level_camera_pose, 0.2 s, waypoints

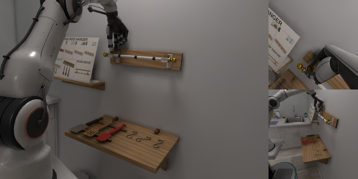R -126 -15 1086, 0 100 0, 34 0 94, 12, tips 24 43 177, 22 90 178, 9 63 98, -14 59 88, -30 58 79. Base. Camera 448, 1 20 98, 100 -7 0
R468496521500600500534500594012t500500500i500500500m500500500r500500500l500500500 B500500500

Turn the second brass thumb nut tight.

R469496521500600500533500594001t480509500i519492500m500500499r500500499l499500499
